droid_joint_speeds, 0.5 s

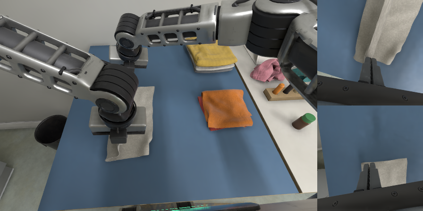R joints 87 4 -104 72 73 -59 -106, 545 67 155, 36 18 -92, 5 -98 -17, 2. L joints 100 20 -115 127 83 -76 -73, 291 77 157, 6 15 -99, 0 -99 -15, 2. Torso joints 444. Base. Head -5 55. Camera 112 -6 546, 57 -5 -82, -9 -100 0

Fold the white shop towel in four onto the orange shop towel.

[-0.12, 0.32, -0.04, 0.19, 0.00, 0.33, -0.14, 0.97, -0.16, -0.41, -0.06, -0.30, -0.02, -0.11, 0.16, 1.00, 0.001, 0.000, 0.000, 0.000, 0.00, 0.00]
